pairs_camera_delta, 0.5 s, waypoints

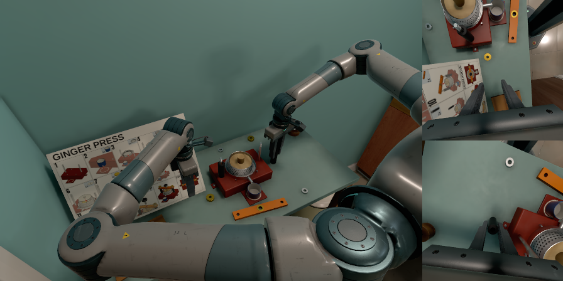R 282 56 1069, 4 73 68, -80 44 -42, 29. L -80 163 851, 4 73 68, 42 61 -67, 50. Base. Camera 841, -4 -73 -68

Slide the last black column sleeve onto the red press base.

R: position x=-1 y=-16 z=-14 rotation rx=+0.1 ry=-0.2 rz=+0.2 grip=-7 | L: position x=+0 y=+0 z=+0 | base forward=+0 left=+0 turn_left=+0.0
